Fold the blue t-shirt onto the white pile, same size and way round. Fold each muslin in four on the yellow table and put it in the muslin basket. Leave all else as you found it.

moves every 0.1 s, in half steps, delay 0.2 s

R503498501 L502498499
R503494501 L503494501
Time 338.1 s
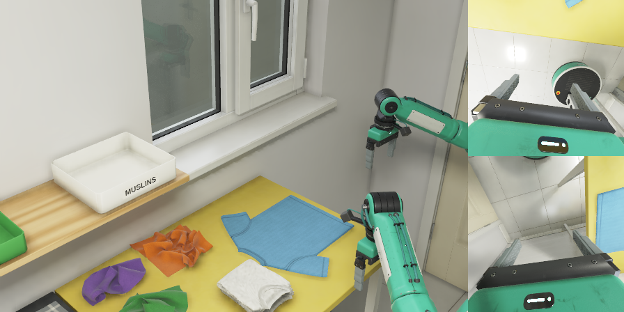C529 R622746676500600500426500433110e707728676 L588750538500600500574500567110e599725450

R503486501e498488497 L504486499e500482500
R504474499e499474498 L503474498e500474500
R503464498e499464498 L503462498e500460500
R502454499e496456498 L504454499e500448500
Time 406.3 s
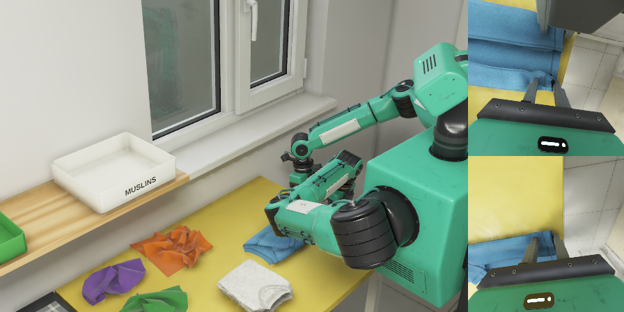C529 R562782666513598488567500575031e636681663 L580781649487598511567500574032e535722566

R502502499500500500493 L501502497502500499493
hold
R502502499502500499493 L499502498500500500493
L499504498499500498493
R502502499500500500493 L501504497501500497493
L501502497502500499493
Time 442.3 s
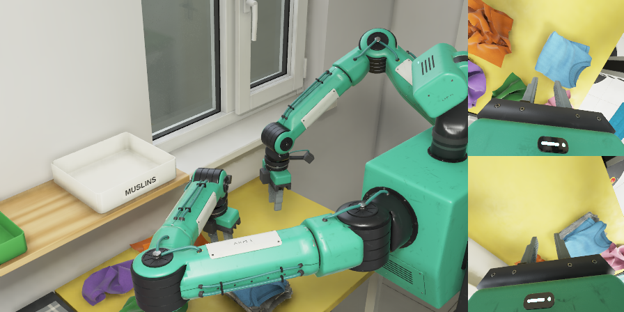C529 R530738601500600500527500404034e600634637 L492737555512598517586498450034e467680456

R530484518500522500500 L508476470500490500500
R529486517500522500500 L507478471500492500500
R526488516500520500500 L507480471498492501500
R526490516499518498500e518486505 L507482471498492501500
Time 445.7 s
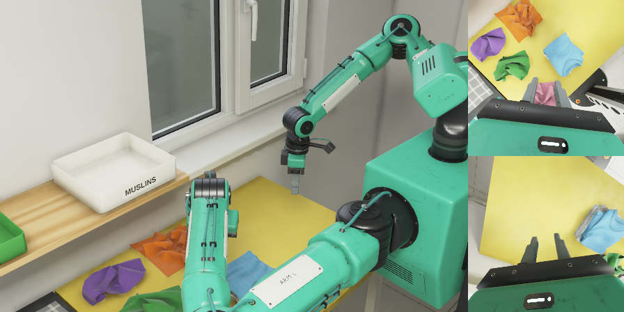C529 R544731611500600499487499401034e616626643 L488714526501590544600504491034e493674411

L479462473522480500500e554510458
L479464473522480500500e557512463
R503498501 L476462473522478500500e553512468
L475460474523478499500
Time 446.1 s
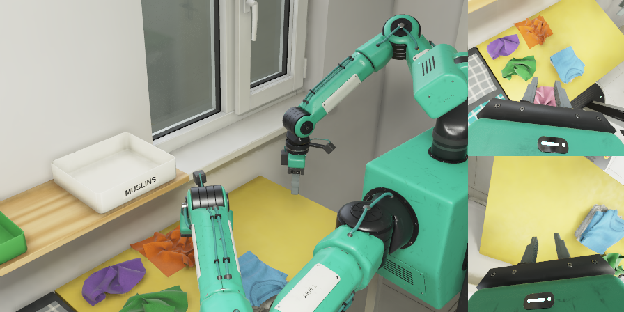C529 R544731611500600499487499401034e616626643 L483706520493582557600503507034e506675401

L475460474523478499500
L473462475521478505500
L471460476520476511500
L471460479520478515500
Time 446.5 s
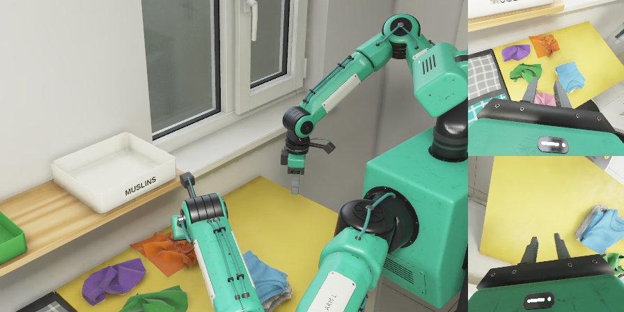C529 R544731611500600499487499401034e616626643 L476698515483571568597500524034e518678393

L469462480520478515500
L468462481519478514500
L467462484519478514500e522518492
L464462486519478514500
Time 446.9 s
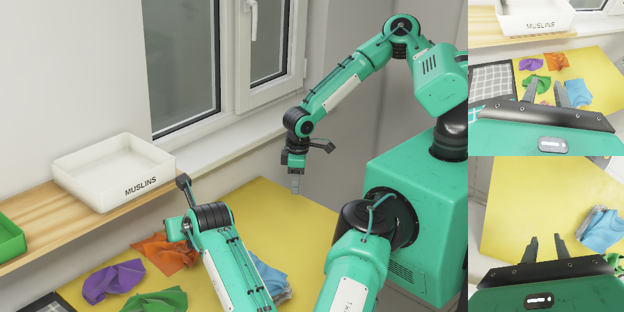C529 R544731611500600499487499401034e616626643 L469689510464557573591505541034e528681389

L462464487519478514500
L462464490519480514500
L464466493517480515500
L464466493517480515500
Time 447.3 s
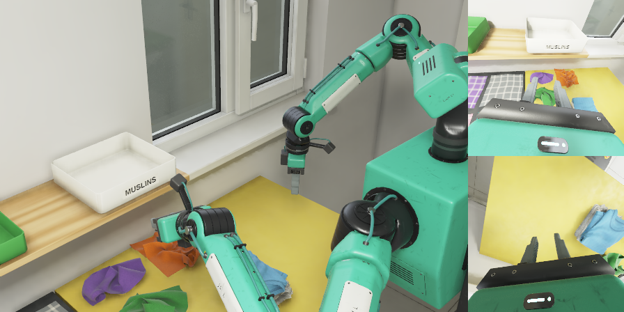C529 R544731611500600499487499401034e616626643 L460682507447542573583507556034e532683388

L465468495516480513500
L465470495515482511500
L466470497515482511500
L466472497515482511500
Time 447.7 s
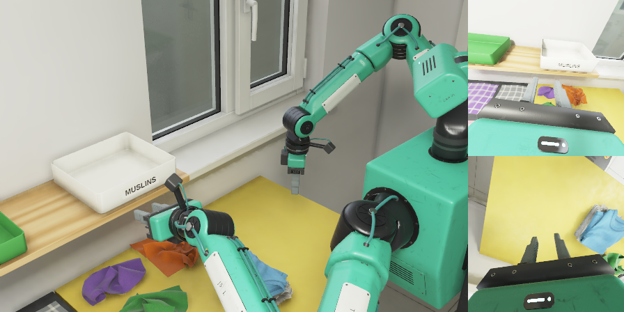C529 R544731611500600499487499401034e616626643 L451675506433528569573506568034e530686388

L470474499514484510500
L470476499511486509500
L473478499511488509500e472522516
L477482499510488508500
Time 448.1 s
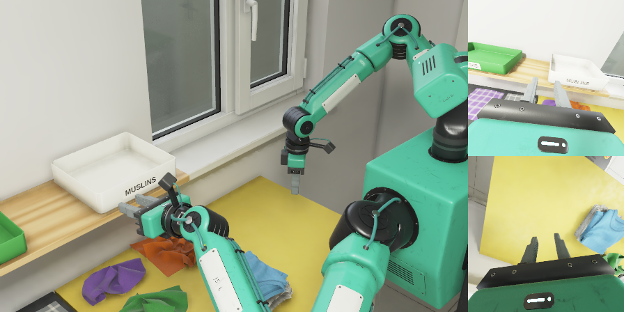C529 R544731611500600499487499401034e616626643 L444670505423515562563503577034e525690391

L480484499509490506500
L484484501507492507500
L488486501506492505500
hold
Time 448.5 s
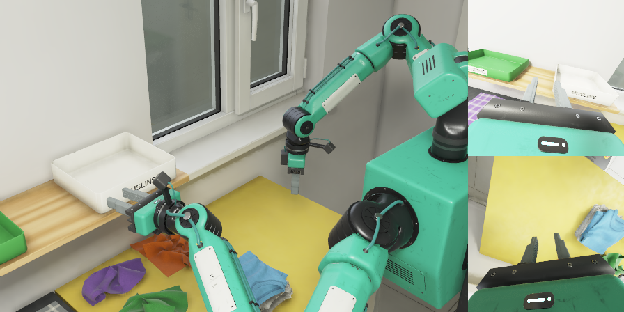C529 R544731611500600499487499401034e616626643 L438666505418506557557501582034e520693394

L502496499
hold
hold
R500500500 L507504503497504499494
R497502499500498500500 L512512504496508498500
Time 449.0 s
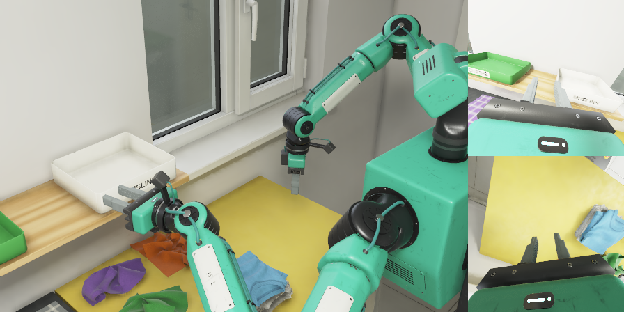C529 R544731611500600499487499401034e616626643 L436665505416504554554500584034e518694395

R496502498500494500500 L516518506492510496500
R496502498501494502500 L519520506491510494500
R494504499501494502500 L520522508491512494500
R492506498500492500500 L520526508491514494500
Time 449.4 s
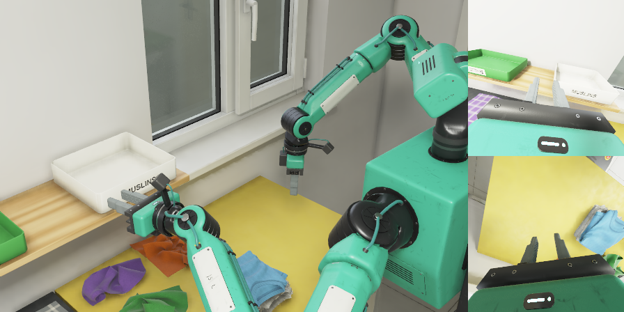C529 R543732611500600499490499401034e615627643 L438669506420508559559502581028e520693394

R489506498500490500500 L521530510490518492500
R489504498500490500500 L522532511488518494500
R489504498500490500500 L526532514487518492500e507474493
R489506498500490500500 L529536514487520492500e505470497
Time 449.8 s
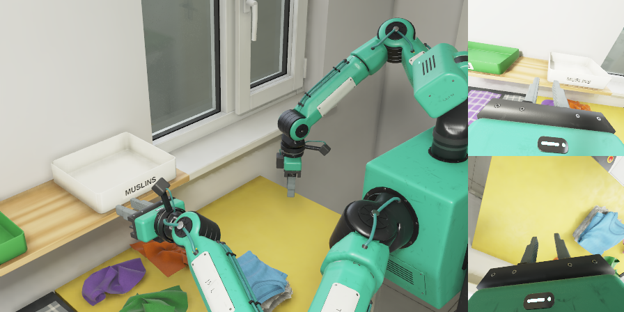C529 R540733611500600500496500400034e613629643 L442675508428517567568504573028e523689392

R488508496500490500500 L527538515486522490500e502460496
R486508497501488502500 L529540517484522491500e496460501
R484508499501488502500 L530542518483524490500e491462501
R486508497500488500500 L530544518483524490500e485468506
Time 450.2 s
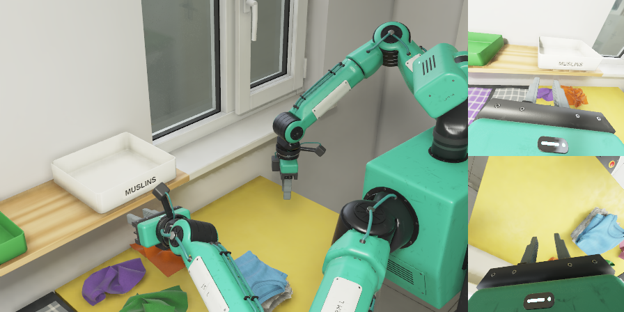C529 R537735610500600500504500400034e610631643 L447683512440529575579507561028e525682390

R485508496500486500500 L529544521483524490500e477478509
R483508497500486500500 L532544522482526488500
R483508497500486500500 L533544523482528488500
R483510497498486501500 L533546523482526488500
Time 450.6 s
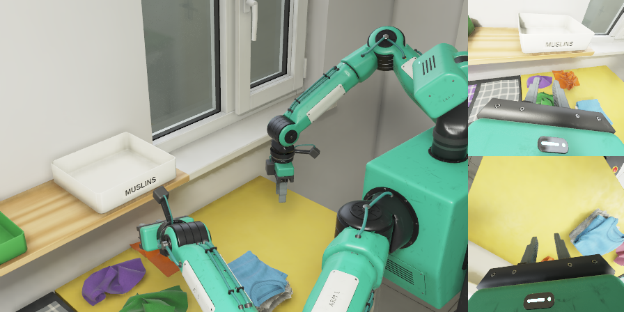C529 R533737610500600500514500401034e607634642 L453694516457543579589507544028e523675391

R483510497499486503500 L533544526482526488500
R483508497501486502500 L534544528480528489500
R483508497500486500500 L534546528479526495500
R481510496500486500500 L533546526480524499500
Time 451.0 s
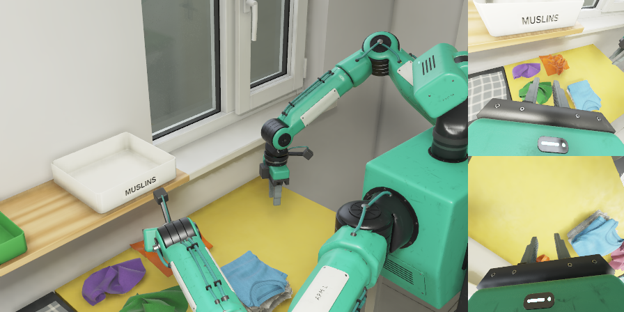C529 R529740609500600500525500403034e603638642 L460704522478557579597503525028e516674394

R481510496500486500500 L533544526480522509500
R482508495500484500500 L534544528479518519500
R483508497501484502500 L532542532481516525500
R484510499501486502500e480512489 L532542532481518525500
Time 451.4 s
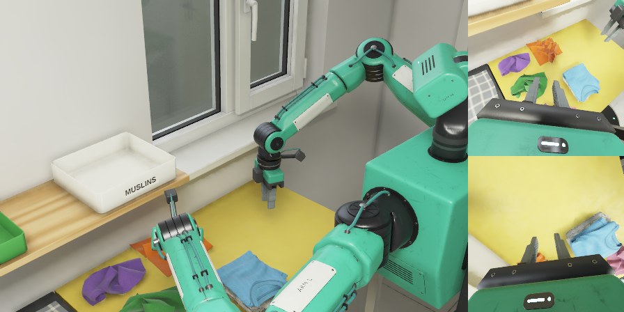C529 R524742608501600499535499406034e600642641 L466715528490569572599509506028e506673400

R483510497500486500500 L530542533481518525500
R482508495500486500500 L528540534483516524500
R483508497500486500500 L527538535483514524500
R484508499500486500500 L525538533483516524500
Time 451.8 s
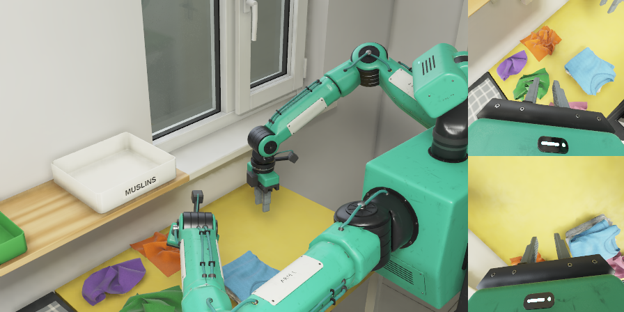C529 R519745608501600500546500411034e596645639 L472725535484576563596528491028e497673408

R485508496498486501500 L525538533481516522500
R483506497499488503500 L524536535483514521500
R486508497501488502500 L523532533483514521500
R486508497500488500500 L523532533483514521500
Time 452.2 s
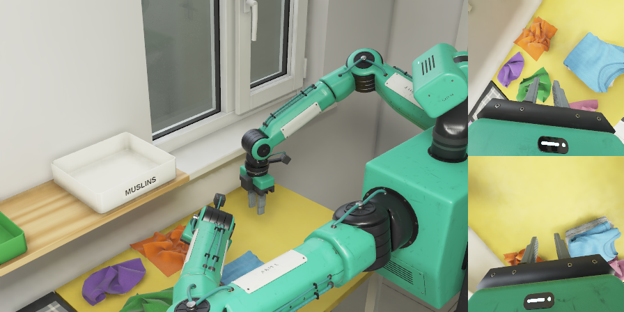C529 R515747607501600499555499417034e593649638 L477734543478580555588541475028e486676419

R486506497500488500500 L522530531485512520500e458516565
R486506497501490502500 L520530532486512519500
R489506498501490502500 L519526531488512518500
R491506497500490500500 L516524528487512516500
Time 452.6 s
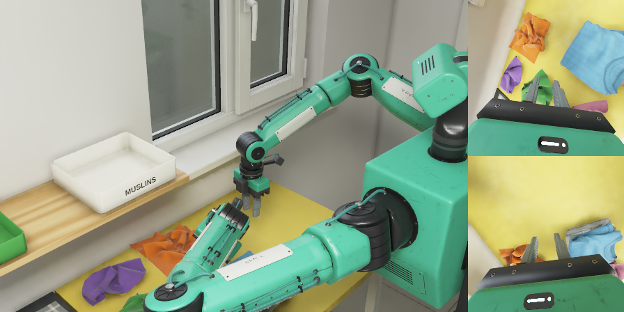C529 R511749607500600500562499422034e590652637 L481741550470582548577550461028e477680433

R491504497500492500500 L515522526489510515500
R492504498500492500500 L514520524490508514500
R492502498500492500500 L514518520490508514500
R493502497500494500500e492504491 L512514518491508511500
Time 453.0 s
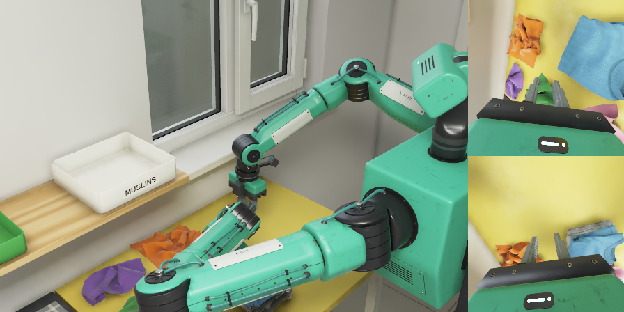C529 R509750606501600500568500426034e588655636 L485747556464583543567555451028e471684447

R496502498501494502500 L511512516494506509500
R497500499 L509510513496506508500
R500500500500498500500
L504500502498500501500
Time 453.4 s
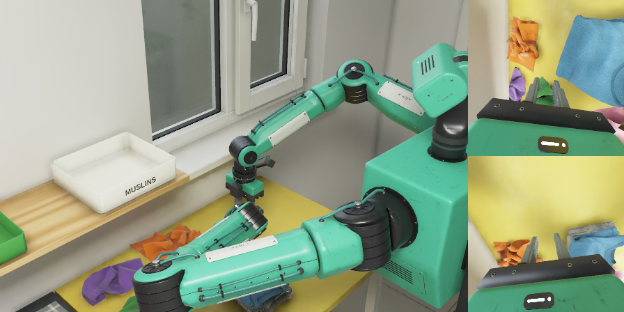C529 R507751606500600500571500430034e586655634 L486751560460582541560557444028e468687456

L503498501
hold
B501501500
B508506500
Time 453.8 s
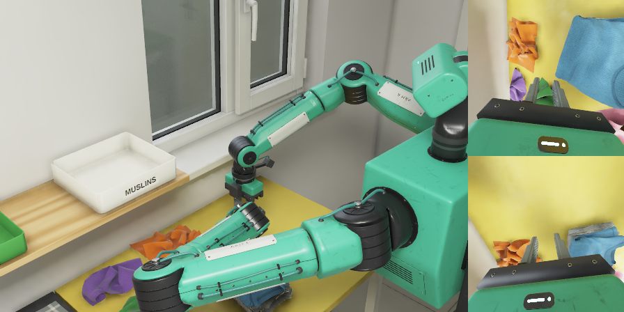C529 R506751606501600500572500430034e586656634 L487751561459582540559557443028e467688459

B519514500
B531523500
B537528500
B536527500
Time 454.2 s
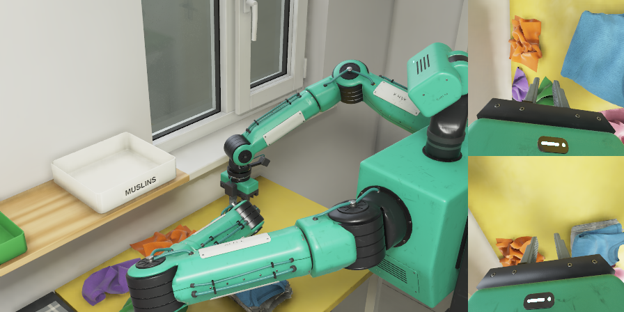C529 R501751608500600500571500430034e581656635 L481751562458582540559558443028e463688460

B529521500
B517512500
R513492498499500503500
hold
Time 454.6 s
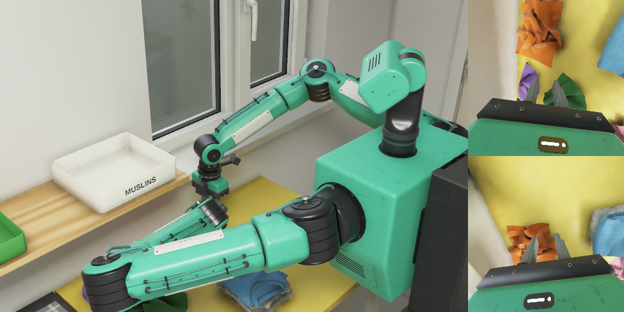C529 R481752611501600500572499430034e563656638 L461752566459582540559557443028e444688463

hold
hold
hold
hold
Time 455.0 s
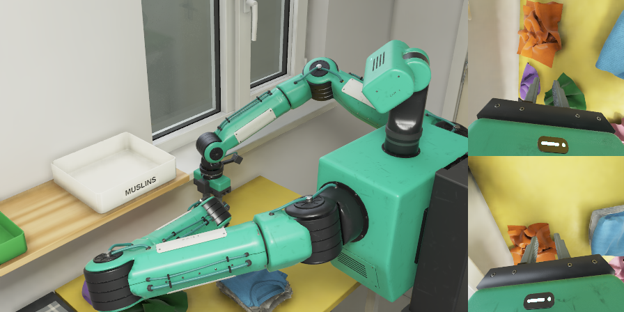C529 R483751611500600500572500430034e562656639 L463751566459582540559557443028e443688464

hold
hold
hold
R503498501
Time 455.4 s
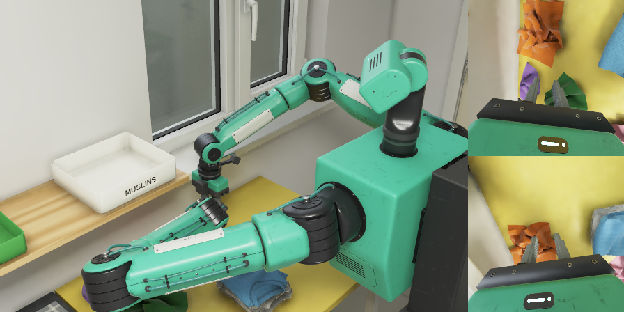C529 R482751611500600500572500430034e562656639 L462751566459582540559557443028e443688464

Le502510499
Le505524494
Le509538489
R502498499 Le511542488
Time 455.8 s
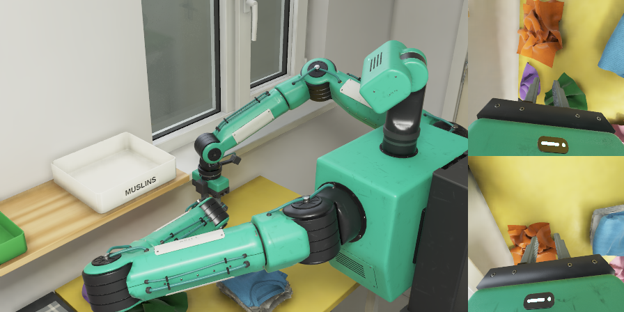C529 R482751611500600500572500430034e562656639 L462751566459582540559557443028e443689463

L503498501e512542492
Le512540492
Le514544493
Le514544493
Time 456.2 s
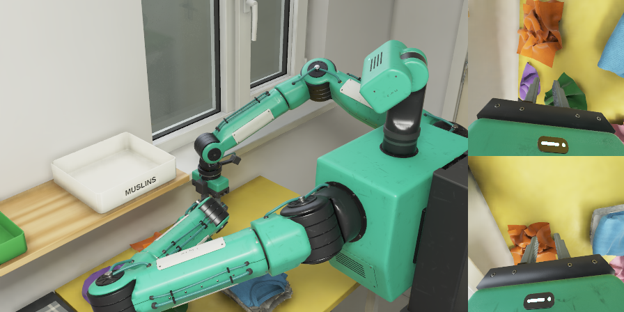C529 R482751611500600500572500430034e562656639 L462751566459582540559557443028e445697461

Le515542494
Le518544495
Le519546496
Le521548495
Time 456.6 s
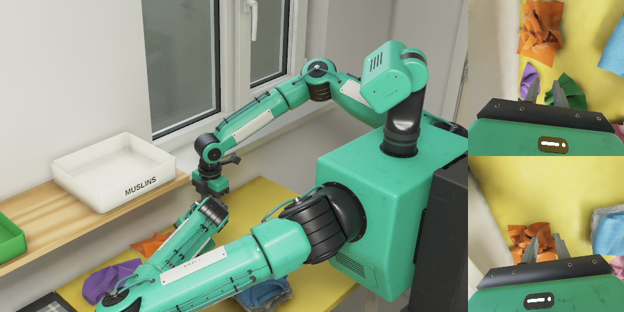C529 R482751611500600500572500430034e562656639 L462751566459582540559557443028e448706459

L504498502e523550499
Le522546500
hold
hold
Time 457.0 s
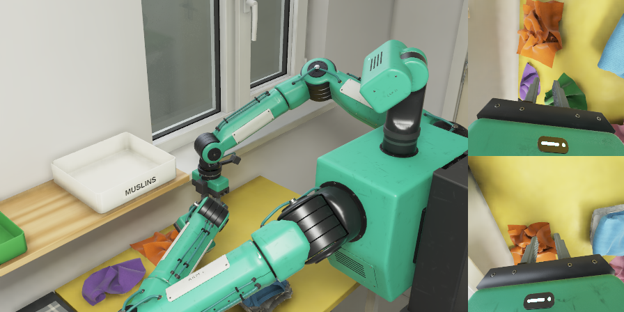C529 R482751611500600500572500430034e562656639 L462751566459582540559557443028e453716458

R503498501500500500496 L503498501
R502502499 L499506503
R501508497 L496514508499500498500
R501512497 L494522512498500497500
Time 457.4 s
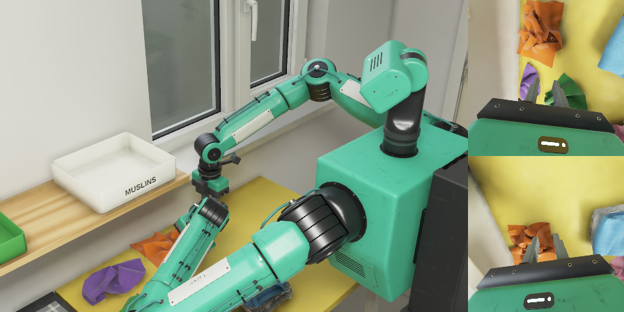C529 R482751611500600500571500430030e562656639 L462752566459582540559557443028e455719458

R501514497 L491526516496500498500
R499518496 L490528517496500498500
R499520496 L488530518498500497500
R498522497 L488534518497500495500
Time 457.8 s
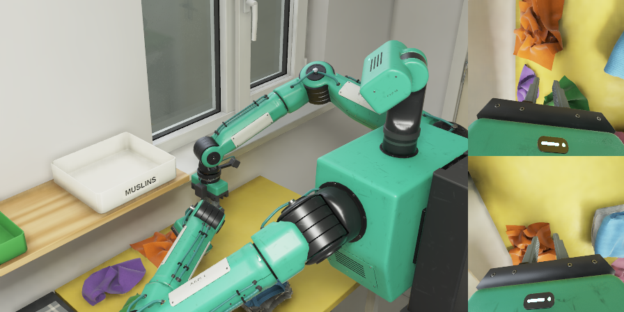C529 R481755611500600500572500430030e561658639 L460757569461584538560555442028e455722460

R498522497 L488534518495500496500
R499526496 L488532518495502496500
R499528496e488518489 L488532518494502495500
R497528495 L487530516493500493500
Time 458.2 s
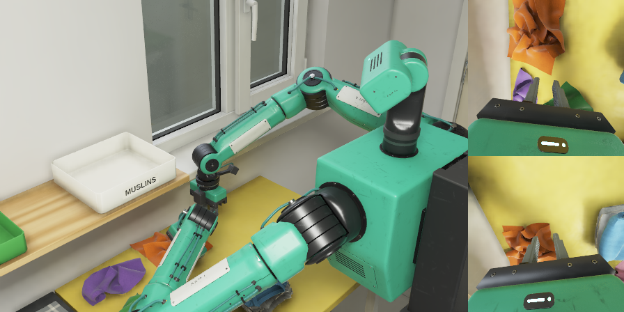C529 R480760610500600500572499430030e559662638 L457765573464586535562551440028e456725463

R497526495 L487526513490500490500
R501528497 L489524512485500486500
R502528499501500502500 L491520511483498482500
R502528499 L494518512483500482500
